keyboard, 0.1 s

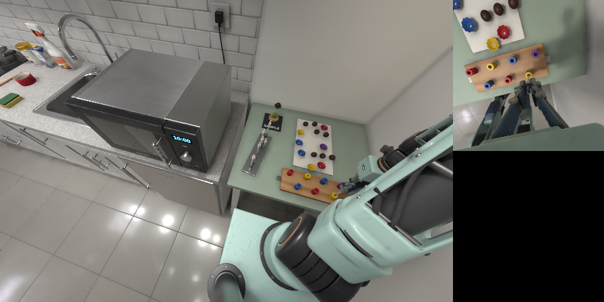R 462 590 203, -1 100 0, 96 1 -29, 11. Camera 722, 0 85 53, 100 0 0

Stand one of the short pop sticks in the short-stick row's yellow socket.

> f5 x4
